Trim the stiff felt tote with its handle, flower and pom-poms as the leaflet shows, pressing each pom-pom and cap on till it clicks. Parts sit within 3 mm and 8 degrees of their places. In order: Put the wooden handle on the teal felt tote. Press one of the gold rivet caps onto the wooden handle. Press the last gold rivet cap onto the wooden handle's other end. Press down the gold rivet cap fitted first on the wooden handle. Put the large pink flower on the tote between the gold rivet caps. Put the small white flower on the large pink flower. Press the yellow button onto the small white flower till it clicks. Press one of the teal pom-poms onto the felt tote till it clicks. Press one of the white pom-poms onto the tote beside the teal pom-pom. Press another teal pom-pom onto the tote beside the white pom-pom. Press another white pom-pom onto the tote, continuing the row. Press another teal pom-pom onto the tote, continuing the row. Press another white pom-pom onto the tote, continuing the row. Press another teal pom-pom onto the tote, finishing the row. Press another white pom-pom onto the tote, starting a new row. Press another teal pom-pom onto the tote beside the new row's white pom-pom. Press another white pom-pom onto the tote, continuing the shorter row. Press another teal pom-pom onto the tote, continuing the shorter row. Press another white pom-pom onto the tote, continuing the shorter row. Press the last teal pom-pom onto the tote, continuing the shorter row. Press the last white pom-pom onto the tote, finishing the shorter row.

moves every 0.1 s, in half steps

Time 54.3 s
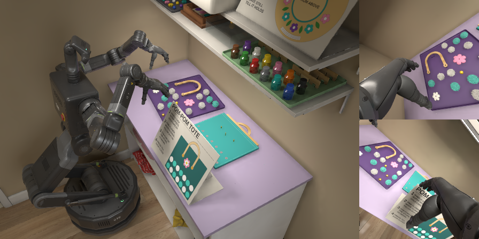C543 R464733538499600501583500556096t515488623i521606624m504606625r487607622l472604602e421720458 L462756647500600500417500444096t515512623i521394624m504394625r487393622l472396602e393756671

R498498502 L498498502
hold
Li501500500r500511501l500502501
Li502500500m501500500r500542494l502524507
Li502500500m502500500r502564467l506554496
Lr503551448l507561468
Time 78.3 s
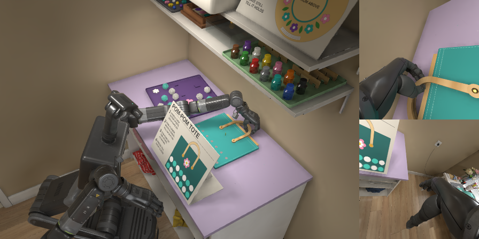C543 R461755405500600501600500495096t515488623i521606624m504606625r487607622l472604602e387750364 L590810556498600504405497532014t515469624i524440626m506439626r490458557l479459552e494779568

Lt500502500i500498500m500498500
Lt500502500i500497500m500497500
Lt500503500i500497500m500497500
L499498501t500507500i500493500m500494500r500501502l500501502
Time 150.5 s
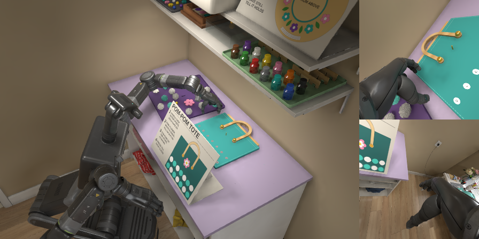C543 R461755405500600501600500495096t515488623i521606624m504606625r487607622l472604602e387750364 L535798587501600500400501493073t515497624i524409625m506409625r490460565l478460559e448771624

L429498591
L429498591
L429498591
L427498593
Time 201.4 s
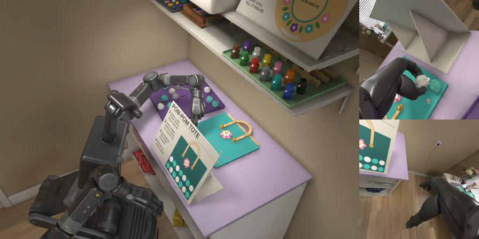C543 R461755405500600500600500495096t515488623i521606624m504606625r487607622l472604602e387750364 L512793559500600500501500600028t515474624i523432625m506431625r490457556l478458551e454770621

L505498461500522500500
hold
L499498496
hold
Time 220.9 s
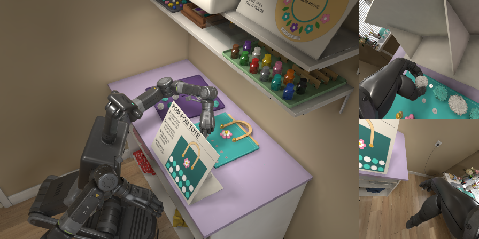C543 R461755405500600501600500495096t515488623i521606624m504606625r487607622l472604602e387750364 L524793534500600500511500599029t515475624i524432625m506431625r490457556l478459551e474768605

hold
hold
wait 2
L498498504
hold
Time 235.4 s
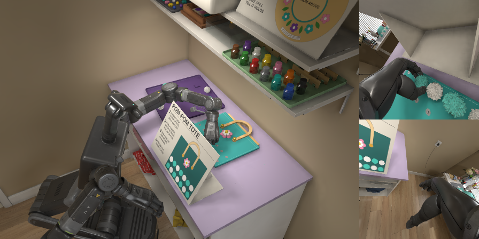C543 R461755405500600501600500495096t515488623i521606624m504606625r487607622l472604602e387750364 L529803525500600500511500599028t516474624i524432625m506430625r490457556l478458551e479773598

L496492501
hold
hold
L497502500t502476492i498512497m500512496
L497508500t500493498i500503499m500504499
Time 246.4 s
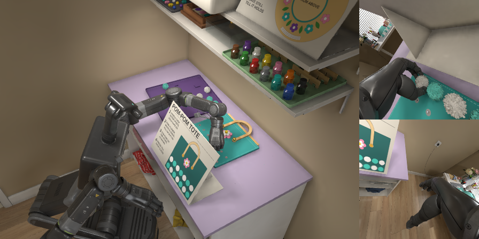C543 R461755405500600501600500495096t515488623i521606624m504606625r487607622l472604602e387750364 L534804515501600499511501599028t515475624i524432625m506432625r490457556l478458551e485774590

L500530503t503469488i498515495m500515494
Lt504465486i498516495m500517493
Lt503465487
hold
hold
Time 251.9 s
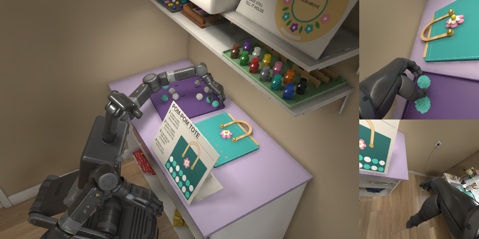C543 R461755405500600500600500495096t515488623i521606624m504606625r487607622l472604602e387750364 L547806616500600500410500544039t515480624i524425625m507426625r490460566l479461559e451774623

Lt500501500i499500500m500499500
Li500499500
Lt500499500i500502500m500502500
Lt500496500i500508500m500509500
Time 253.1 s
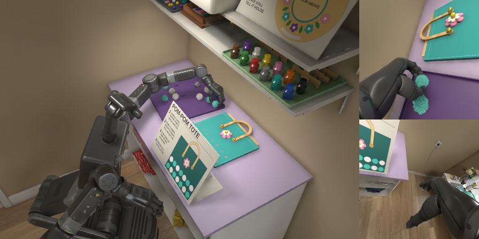C543 R461755405500600500600500495096t515488623i521606624m504606625r487607622l472604602e387750364 L547807616500600500410500544028t515474624i524431625m506431625r490460561l479461555e451774623

Li497518495l500500498
Lr500499497l500500498
hold
Lt504467487l500499498
hold
L496498498r500499499
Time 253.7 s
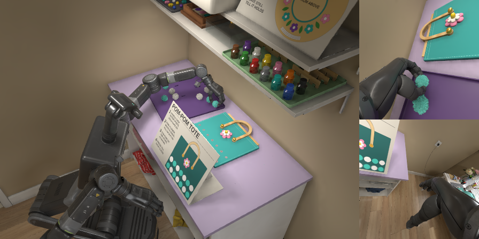C543 R461755405500600500600500495096t515488623i521606624m504606625r487607622l472604602e387750364 L547807616500600500410500544028t515474624i524431625m506431625r490459558l478460552e451774623

hold
Lr500499499l500499499
hold
hold
L499470499t504468488r499498499l500499500
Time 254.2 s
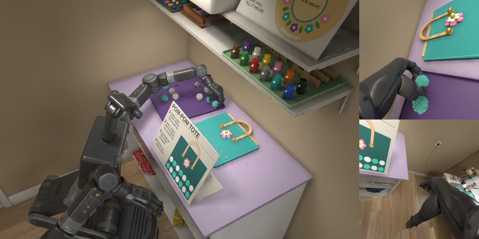C543 R461755405500600500600500495096t515488623i521606624m504606625r487607622l472604602e387750364 L546807616500600500410500544028t515474624i524431625m506431625r490458556l478459551e451774623

L499440493500502500500
L497422470500510500500e515470489
L496432442501518501500
L493456409501528501500
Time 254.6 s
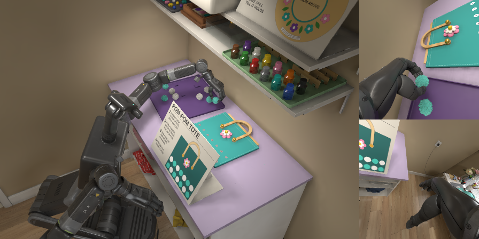C543 R461755405500600500600500495096t515488623i521606624m504606625r487607622l472604602e387750364 L546795610500600500413500549028t515474624i524431625m506431625r490457556l478458551e453770621

L491482389500534500500
L491496379500538500500t504469489i498517495m499515494
L491498376499540499500
L491496376500540500500e529496479
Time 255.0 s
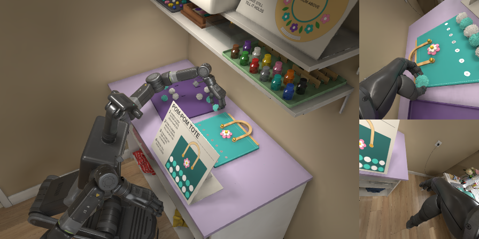C543 R461755405500600500600500495096t515488623i521606624m504606625r487607622l472604602e387750364 L545793588500600500428500569028t515474624i524431625m506431625r490457556l478458551e458770619

L491498376500540500500e540494472
L491496376500538500500e541494468
L491498376499538501500e549500461
L491498376499540501500e547496457
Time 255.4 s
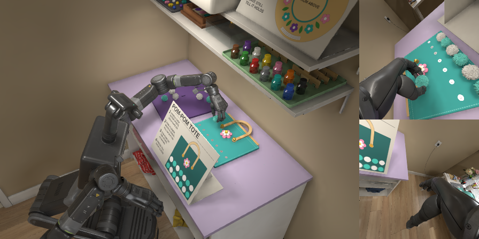C543 R461755405500600500600500495096t515488623i521606624m504606625r487607622l472604602e387750364 L543793564500600501448499586028t515474624i524431625m506431625r490457556l478458551e466769613

L491500376499540501500
L491496376499538499500
L489498378499538499500
L491498379499538499500e554496432
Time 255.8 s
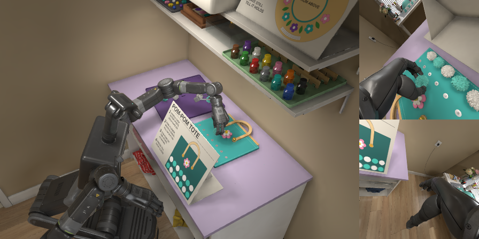C543 R461755405500600500600500495096t515488623i521606624m504606625r487607622l472604602e387750364 L542793539500600500473500596028t515474624i524431625m506431625r490457556l478458551e476769602

L491498379500538500500e555492423
L491498379500538500500e552492415
L490498382500538500500e550496409
L493496396497534500500e540496416
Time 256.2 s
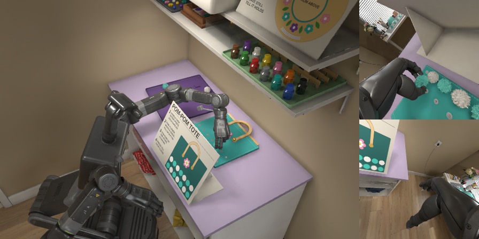C543 R461755405500600501600500495096t515488623i521606624m504606625r487607622l472604602e387750364 L541793516500600501498499600028t515474624i524431625m506431625r490457556l478458551e487767586

L493500418497526500500
L495498453499514499500
hold
hold
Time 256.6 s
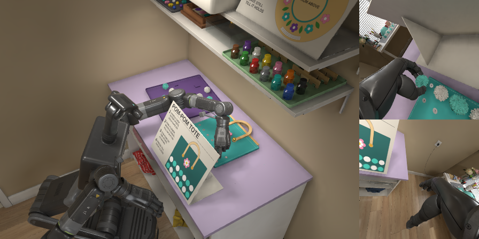C543 R461755404500600501600500495096t515488623i521606624m504606625r487607622l472604602e387750364 L540794504500600500511500599028t515474624i524431625m506431625r490457556l478458551e491767577

hold
L499498501t504470489
L499510501
L498530504500502500500
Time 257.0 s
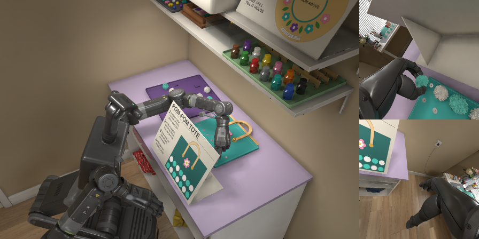C543 R461755404500600501600500495096t515488623i521606624m504606625r487607622l472604602e387750364 L540794504500600500510500599028t515474624i524431625m506431625r490457556l478458551e491767577

L498546507
L498548507
L498540504
L499532501
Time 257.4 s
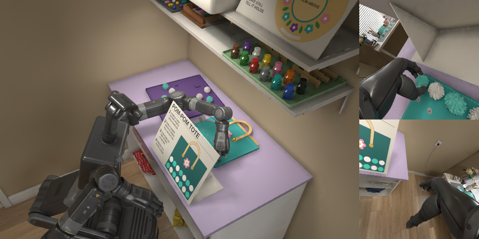C543 R461755405500600501600500495096t515488623i521606624m504606625r487607622l472604602e387750364 L540803505500600500511500599028t515474624i524431625m506431625r490457556l478458551e490773579

L497526500
L497526503e498508504
L497530503
Lt503468487i498516495
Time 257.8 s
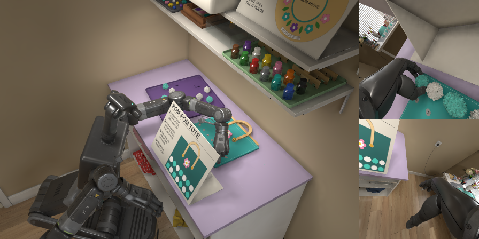C543 R461755405500600501600500495096t515488623i521606624m504606625r487607622l472604602e387750364 L540805505501600499511501599028t515474624i524431625m506432625r490457556l478458551e490773579

Lt504466487
hold
hold
L498512504
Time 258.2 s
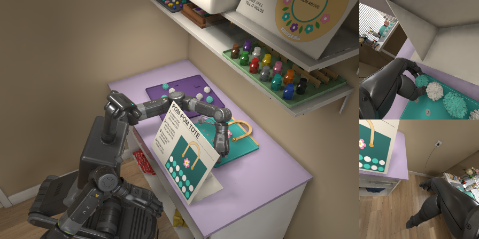C543 R461755405500600501600500495096t515488623i521606624m504606625r487607622l472604602e387750364 L540805505501600499511501599028t515474624i524431625m506432624r490457556l478458551e490773579

L498500504
L500492503
L497484503
L497484503
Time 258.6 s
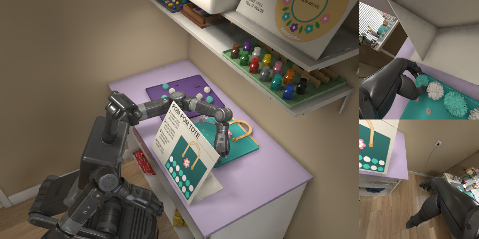C543 R461755404500600501600500495096t515488623i521606624m504606625r487607622l472604602e387750364 L540804505500600500511500599027t516473624i525431625m506431625r490457556l478458551e490773579

hold
hold
Lt503468488
hold
hold
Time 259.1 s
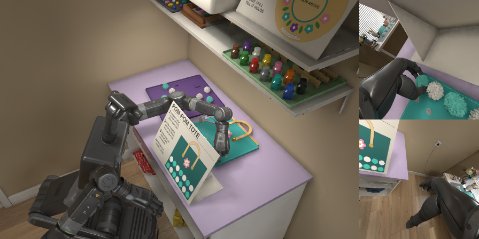C543 R461755405500600501600500495096t515488623i521606624m504606625r487607622l472604602e387750364 L540803505500600500511500599028t515474624i525431625m506431625r490457556l478458551e490772579

L499502501t501484495i498508498m500508497
L499508501t500500499i500500501m500501500
L499508501t500501500i500499500m500499500
Lt500501500i500499500m500498500
Lt500501500i500498499m500498500
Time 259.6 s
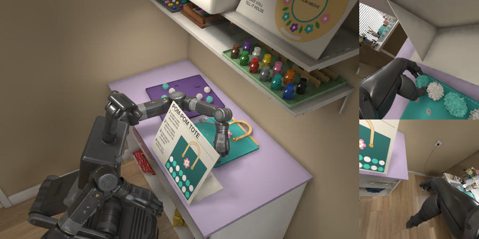C543 R461755405500600501600500495096t515488623i521606624m504606625r487607622l472604602e387750364 L540804505500600500511500599032t515476624i525429626m506430625r490457556l478458551e490773579

Lt500502500i500497500m500497500
Lt500506500i500495500m500496500r500502504l501502502
Lt500504500i499497500r500501503l500501503
Li499500500m500499500r500502507l501502506
L497498503r500500504l500500504
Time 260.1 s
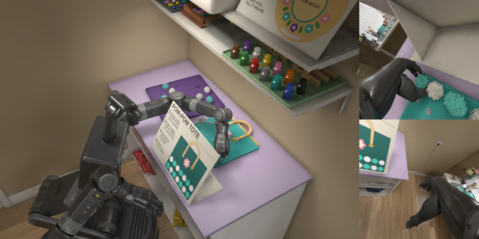C543 R461755405500600501600500495096t515488623i521606624m504606625r487607622l472604602e387750364 L540805505500600500511500599041t515481624i524425625m506425625r490458560l478460554e490773579

Lr500500504
Lr500500502l500500502
Lr500500502
hold
Lr500500501l501500501
L498486507500498500500t500502500i500498500m501498500r500501501
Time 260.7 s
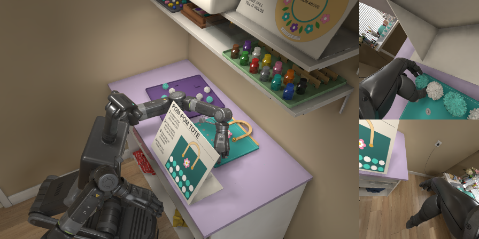C543 R461755405500600501600500495096t515488623i521606624m504606625r487607622l472604602e387750364 L540805505500600500511500599040t515481624i524426625m506426625r490459565l478460558e490773579

L496460517500496500500
L492452545500490500500r500501501l500501501
L489468583500482500500e467486568
L484490614500474500500e451498595
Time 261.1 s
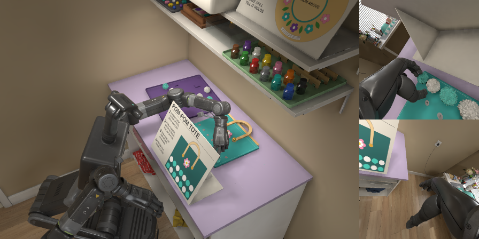C543 R461755404500600501600500495096t515488623i521606624m504606625r487607622l472604602e387750364 L539798513500600501505499600044t515482624i524424625m507424625r490460566l478461559e487770585

L484498625499472501500e443504598
L484500625499472501500e439508590
L484496622500472500500e436506582
L481498622500472500500e435506575
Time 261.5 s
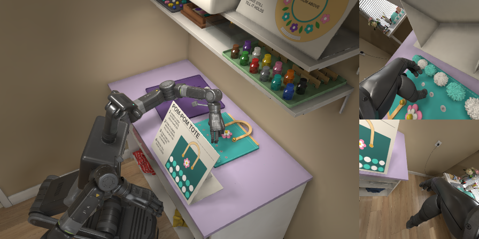C543 R461755405500600501600500495096t515488623i521606624m504606625r487607622l472604602e387750364 L536798537500600500486500599044t515482624i524424625m507424625r490460566l478461560e475771604

L482498624500472500500e430506569
L482498624500472500500
L484498622501472501500
L484500622501472501500
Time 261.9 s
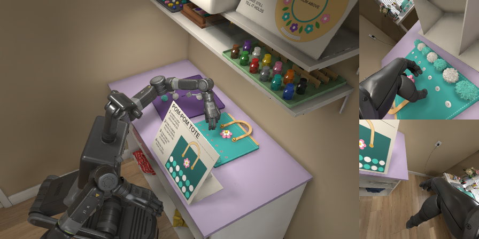C543 R461755405500600501600500495096t515488623i521606624m504606625r487607622l472604602e387750364 L533798561500600500467500594044t515482624i524424625m507424625r490460566l478461560e461773616

L484498622500472500500
L482498621500472500500
L483496621501472501500
L484496622503472500500e445496526
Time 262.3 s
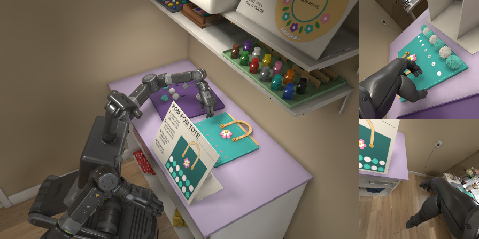C543 R461755405500600501600500495096t515488623i521606624m504606625r487607622l472604602e387750364 L530798585500600499449500586044t515482624i524424625m507424625r490460566l478461560e449774624

L483498621501472499500
L483498621500472500500
L484498622500472500500
L483498621501472501500
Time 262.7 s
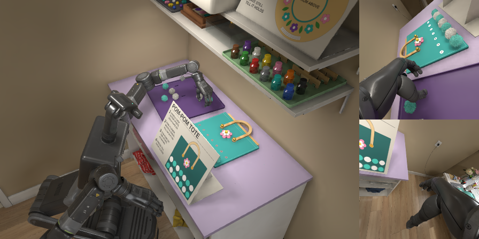C543 R461755405500600501600500495096t515488623i521606624m504606625r487607622l472604602e387750364 L527798609500600499434500575044t515482624i524424625m507424625r490460566l478461560e440774627

L483496621503470500500
L484496611500474500500
L487498593501478499500
L491498565501484499500
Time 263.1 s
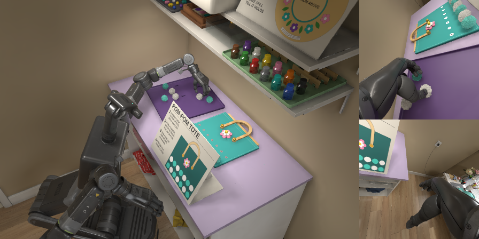C543 R461755405500600500600500495096t515488623i521606624m504606625r487607622l472604602e387750364 L524798631500600499422500562044t515482624i524424625m507424625r490460566l478461560e437774628

L493496531
hold
hold
hold
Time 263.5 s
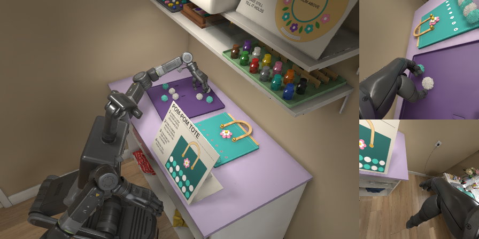C543 R461755405500600500600500495096t515488623i521606624m504606625r487607622l472604602e387750364 L523798635500600500419500559044t515482624i524424625m507424625r490460566l478461560e437774629

hold
L499498499
L500498497
hold
L499496496
hold
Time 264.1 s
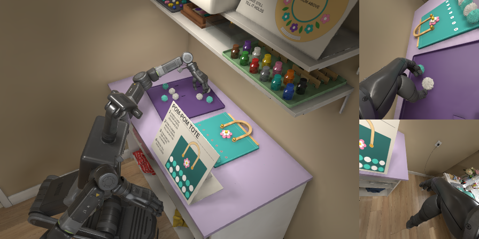C543 R461755405500600500600500495096t515488623i521606624m504606625r487607622l472604602e387750364 L523798635500600500419500559044t515482624i524424625m507424625r490460566l478461560e437774629

hold
hold
L499516499
L497534497
L497544497t500495500i500502500m500502500
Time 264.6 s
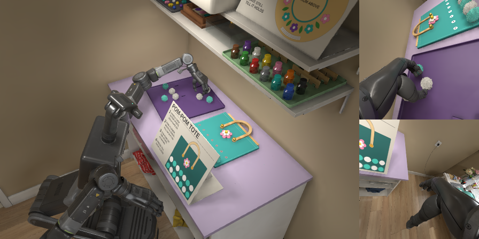C543 R461755405500600500600500495096t515488623i521606624m504606625r487607622l472604602e387750364 L523800634500600500419500559044t515482624i524424625m507424625r490460566l478461560e436775629

L497538497t500499500i500501500
L497524497500500500500t500495500i500503500m500503500
Lt500501500i500501500m499500500
L499498499i500499500m500499500
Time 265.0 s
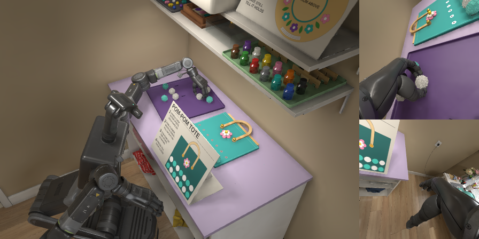C543 R461755405500600500600500495096t515488623i521606624m504606625r487607622l472604602e387750364 L523807634500600500419500559038t515479624i524426625m507426625r490460566l478461560e434776629

Lt500499500i500502500m500503500
Lt500492500i500505500m500507500
L499498499t500491500i500510500m500505500
Lt500496500i500505500m500505500
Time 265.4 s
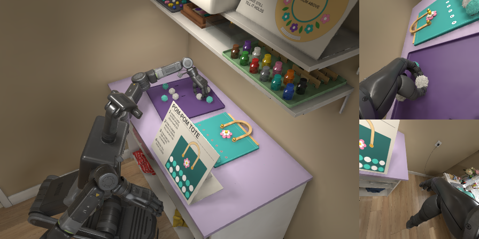C543 R461755405500600500600500495096t515488623i521606624m504606625r487607622l472604602e387750364 L523807634500600500419500559031t515476625i524431626m506429626r490460566l478461560e434776629

Lt499500500i500501500m500502500
Lt501487497i499505499m500507498r500500499l501500499
Lt503473492i498511497m499513495r500500497l501500497
Lt504464486i498516495m499517493
